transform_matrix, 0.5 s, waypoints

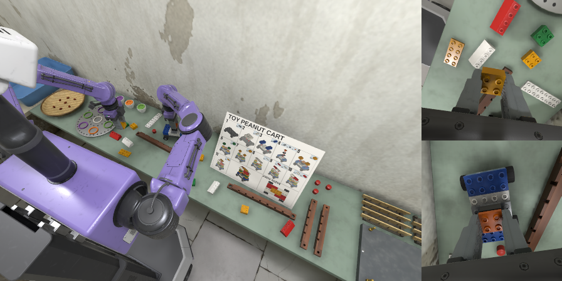R 561 46 93, 1 0 -100, -96 -27 -1, 31. L 420 270 132, 0 0 -100, 96 28 0, 31. Base. Camera -17 -437 896, 55 26 -79, 42 -91 0
right matrix: 0.274 -0.962 0.013 0.561 -0.962 -0.274 0.001 0.046 0.002 -0.013 -1.000 0.093; gripper: 0.031
left matrix: -0.276 0.961 0.000 0.420 0.961 0.276 -0.004 0.270 -0.004 -0.001 -1.000 0.132; gripper: 0.031
base: 0.000 0.000 0.000

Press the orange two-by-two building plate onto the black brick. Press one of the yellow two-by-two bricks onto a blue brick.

right matrix: 0.274 -0.962 0.011 0.561 -0.962 -0.274 0.002 0.045 0.001 -0.011 -1.000 0.088; gripper: 0.000
left matrix: -0.276 0.961 -0.001 0.420 0.961 0.276 -0.004 0.270 -0.004 -0.002 -1.000 0.131; gripper: 0.000
